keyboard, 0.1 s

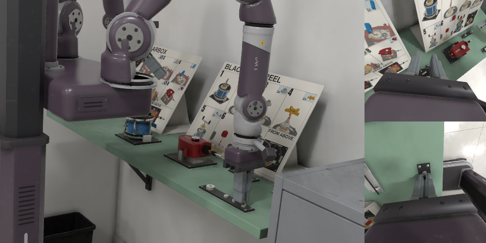R 182 484 1268, 2 100 0, -77 1 -63, 6. L -45 294 1811, 71 71 -5, -6 0 -100, 28. Base. Camera 511, 2 24 97, 100 -8 0

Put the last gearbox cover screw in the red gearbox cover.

R> r8 w1 q1 x5
